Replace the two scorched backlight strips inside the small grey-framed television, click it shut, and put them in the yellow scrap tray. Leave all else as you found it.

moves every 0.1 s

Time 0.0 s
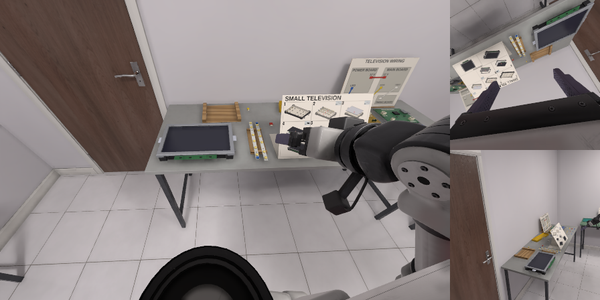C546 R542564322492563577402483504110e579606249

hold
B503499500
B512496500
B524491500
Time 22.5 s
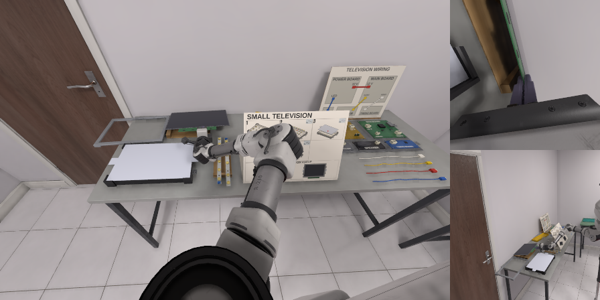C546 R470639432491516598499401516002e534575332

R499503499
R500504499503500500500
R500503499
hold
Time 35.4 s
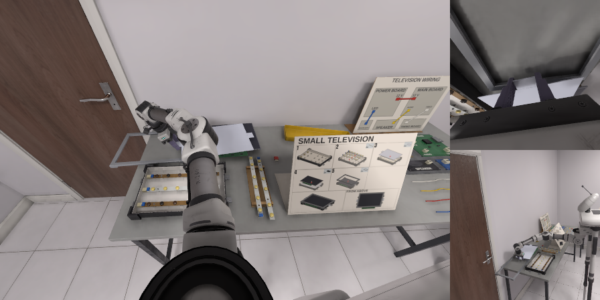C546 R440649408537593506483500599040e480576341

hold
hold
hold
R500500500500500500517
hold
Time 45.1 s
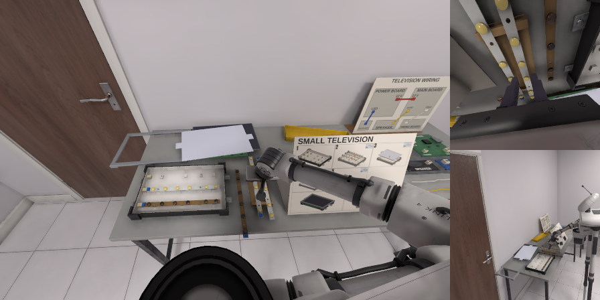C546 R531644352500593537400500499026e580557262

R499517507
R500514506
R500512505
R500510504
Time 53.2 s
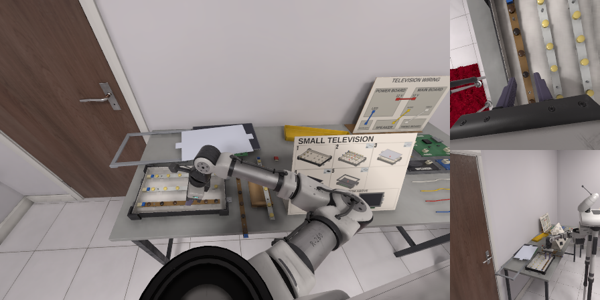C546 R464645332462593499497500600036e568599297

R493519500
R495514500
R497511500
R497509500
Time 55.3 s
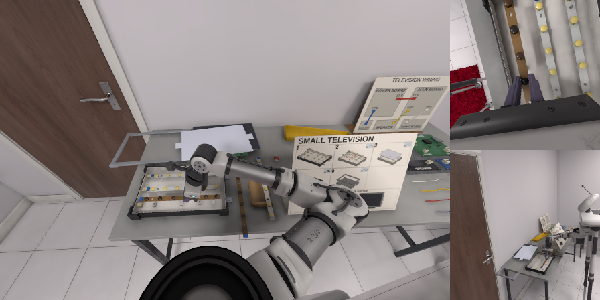C546 R463641333463593500500500600017e568597299

R541487514500525500500
R553496518500532500500
R560501519500536500500e523499444
R560501518500536500500e518498447
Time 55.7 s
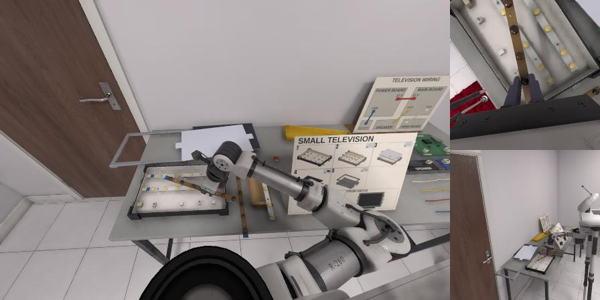C546 R483638339465593515540500592017e577596280

R558501516500537500500e513498452
R556501513500537500500e509500457
R554501509500537499500e506499463
R552501507500537499500e504498468
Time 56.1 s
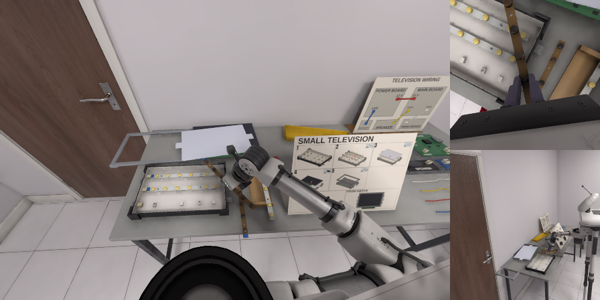C546 R506638344477593530580500560017e581596262

R549500504500537499500
R546502502500536500500
R538508500500531500500
R528516499500524500500
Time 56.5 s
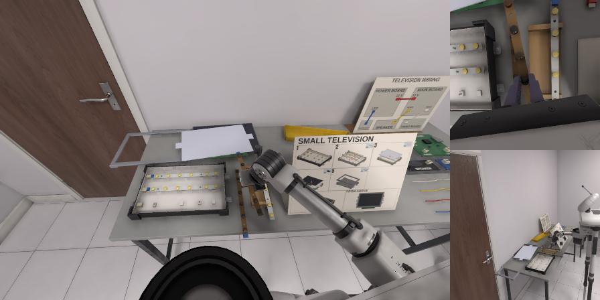C546 R524640345494593537599501514017e581597252

R515524499500514499500
R506527499
R501523499
R500515499
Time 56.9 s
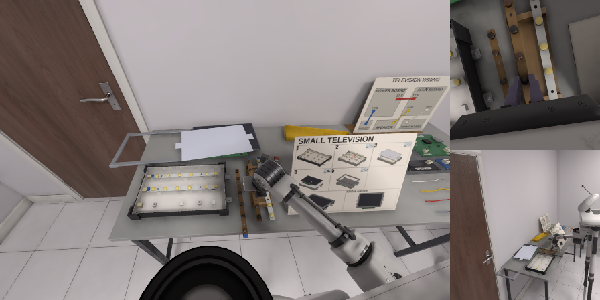C546 R529649344500593537600500502017e580603249

R499507500
hold
hold
hold
R500500500500500500510
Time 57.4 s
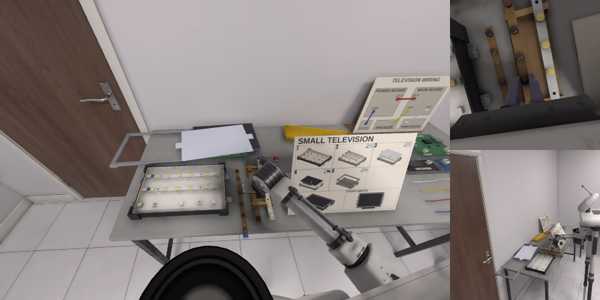C546 R528651344499593537600500502017e580604249

hold
hold
hold
R500494499e502494500
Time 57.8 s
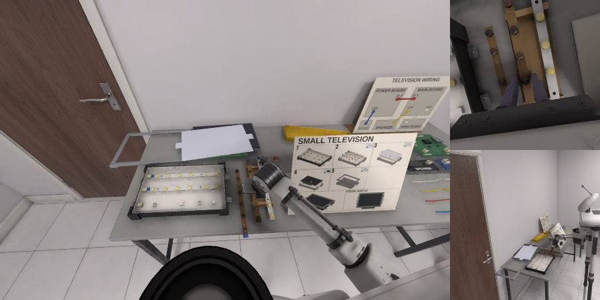C546 R528651344499593537600500502027e580604249

R500485498e503489500
R502474498
R503467498
R511472502500500500513
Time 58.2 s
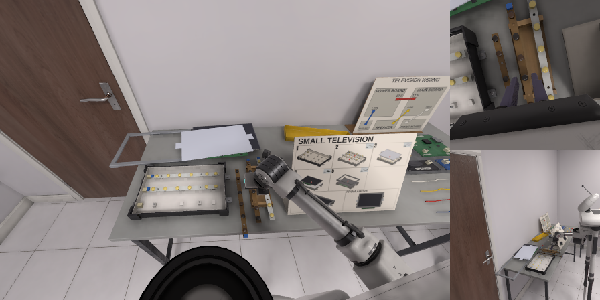C546 R529640343500593538600500502027e581599249

R522487509
R527501513500501500500
R523507512
R515506508
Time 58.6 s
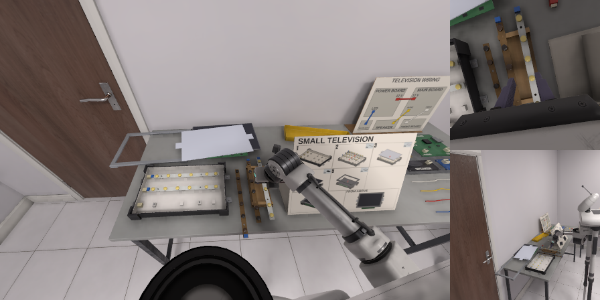C546 R539640348500593537600500501040e581597247

hold
R502501501
hold
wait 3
R499509503e500501502
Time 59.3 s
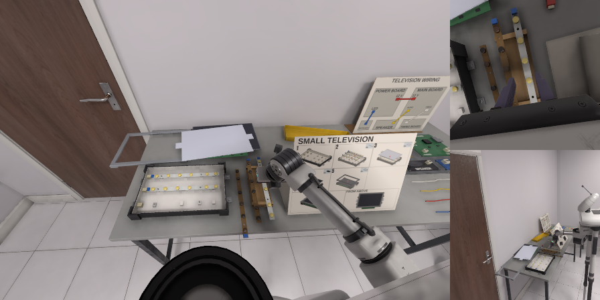C546 R540641348500593538600500501040e581598247

R499517507
R499520508
R500518507
R500514506
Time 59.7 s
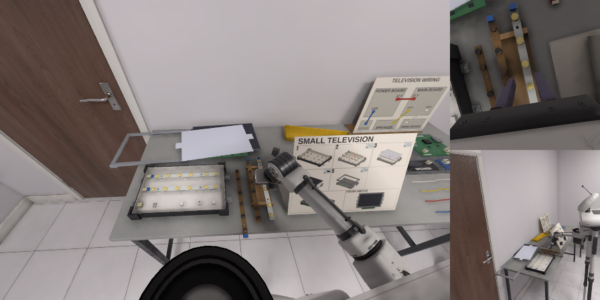C546 R539648351500593537600500501040e581601249

R500512505
R499510504
R500509503
R500506502
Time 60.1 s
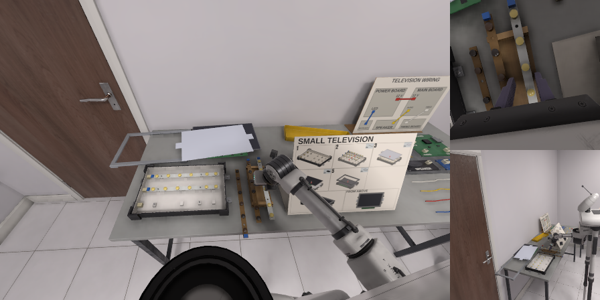C546 R539652353500593537600500501040e580603251

hold
hold
R500499500500500500460
hold
hold
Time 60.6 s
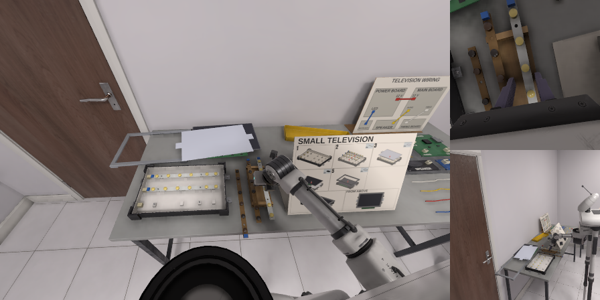C546 R539653353500593537600500501040e580603251

hold
hold
hold
hold
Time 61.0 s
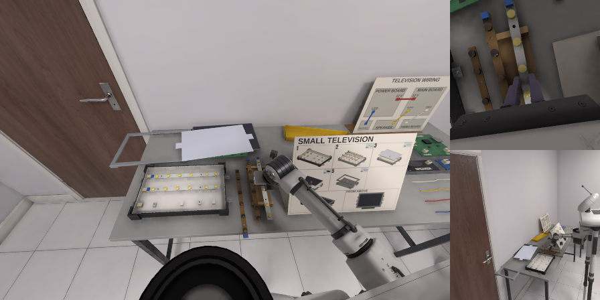C546 R539653353500593537600500501017e580603251

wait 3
R500491500
R500481500
R497469499500498500500e505482503
R491464499500494500500e505479506
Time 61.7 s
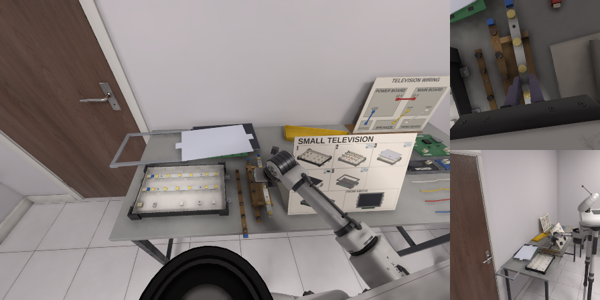C546 R539646353499593537600500502017e581600251

R470474496500483500500e503485511
R449489492500472501500e500495515
R436499489500464501500e498500522
R433500488500462500500e497501529
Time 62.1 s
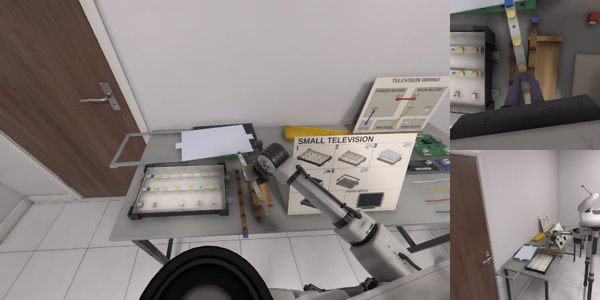C546 R522639350487593535594500535017e582596257

R433500488500461500500e495502536
R433500488500461501500e493502540
R434500487500462501500e489500546
R434500484500463500500e486499550
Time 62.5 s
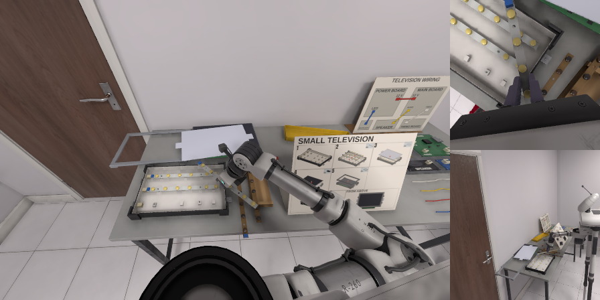C546 R495639346471593523562500579017e579596273

R435500481500464500500e482500552
R436499479500466501500e477500553
R438499477499468501500e474500553
R443500476500471500500
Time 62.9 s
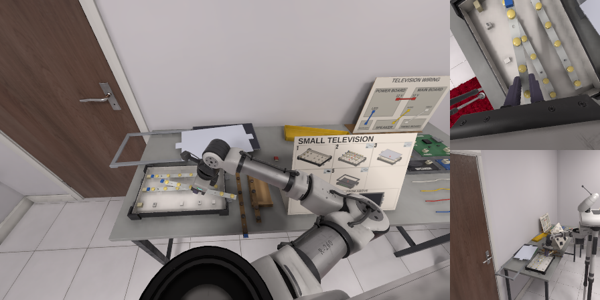C546 R468639338463593507518500598017e570596295

R457508480500479500500
R473517486500487501500
R488523493500494501500
R496522497
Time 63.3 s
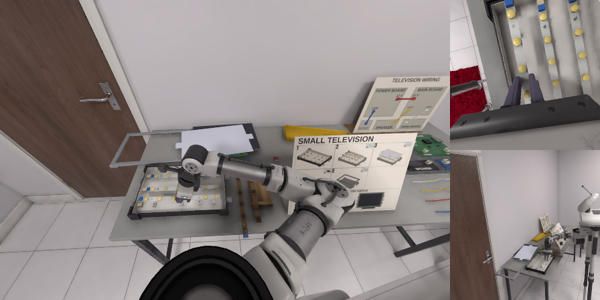C546 R455644332462593499496500600017e563599305

R500514500
R501506500
hold
R500500500
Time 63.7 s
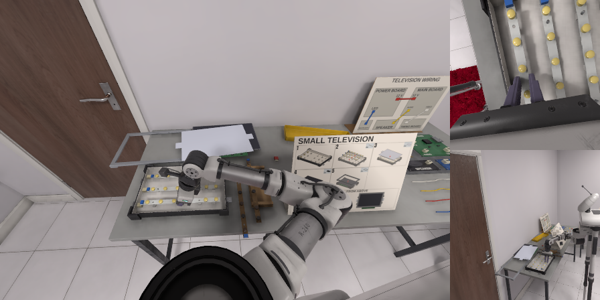C546 R455648332462593499496500600017e563601305

hold
hold
hold
R500499501
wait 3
R500503500
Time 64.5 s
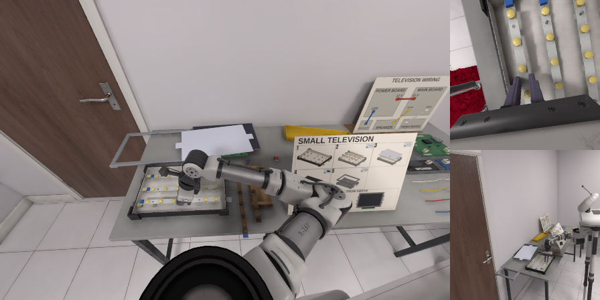C546 R455648332462593499496500600017e563601305

R500506499
R500506500
R500505500
R500504500
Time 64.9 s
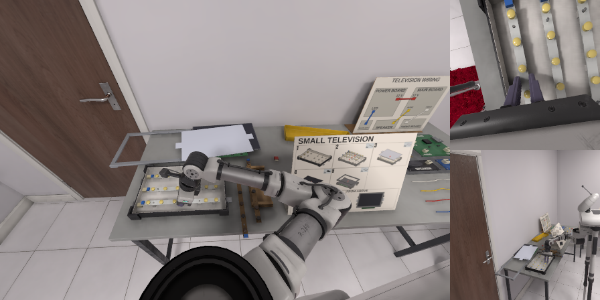C546 R455650332462593499496500600017e562602304

R499505499
R500505500
R500506500
R500504500
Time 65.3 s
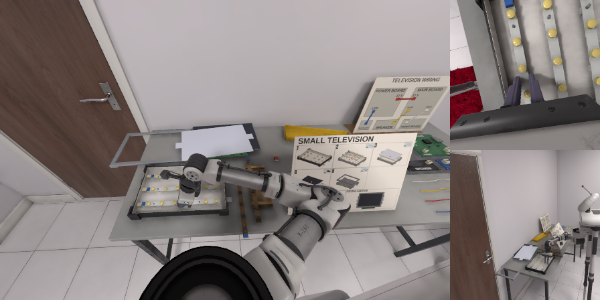C546 R455652332462593499496500600017e562603304

hold
hold
R500500500
hold
hold
hold
R500500500500500500513
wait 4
